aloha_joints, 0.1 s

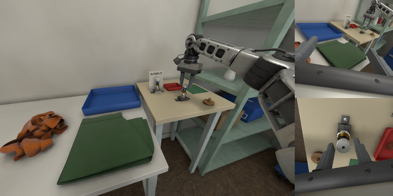R joints 112 48 -99 55 -82 104 -99, 528 -418 95, 0 0 -100, 96 28 0, 42. L joints -16 43 65 143 -58 67 -18, 290 257 183, 64 -76 -7, -76 -65 2, 110. Torso joints 241. Base. Camera 125 -33 300, 81 -32 -49, -36 -93 0
[-0.280, 0.755, 1.127, 2.491, -1.009, 1.177, -0.306, 1.00, 1.949, 0.843, -1.723, 0.965, -1.439, 1.818, -1.734, 0.38, 0.241, 0.000, 0.000, 0.000]

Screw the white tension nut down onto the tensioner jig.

[-0.280, 0.756, 1.127, 2.491, -1.009, 1.177, -0.305, 1.00, 1.934, 0.844, -1.694, 0.962, -1.455, 1.828, -2.266, 0.38, 0.241, 0.000, 0.000, 0.000]
